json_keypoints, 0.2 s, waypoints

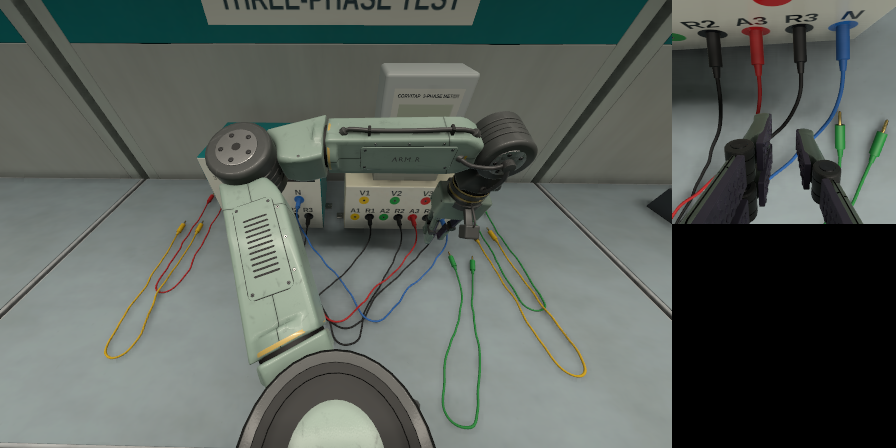R 587 -233 97, 21 -1 -98, -8 -100 -1, 19. Base. Head 0 46. Camera 237 0 487, 70 0 -72, 0 -100 0
{"arm": {"points": [562.1, -231.9, 213.8, 588.8, -213.4, 96.7, 585.7, -252.5, 96.4]}, "base": [0.0, 0.0, 0.000], "head": [-0.001, 0.800]}

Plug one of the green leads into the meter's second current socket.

{"arm": {"points": [545.1, -270.4, 213.8, 572.1, -253.4, 96.5, 568.3, -292.4, 96.5]}}
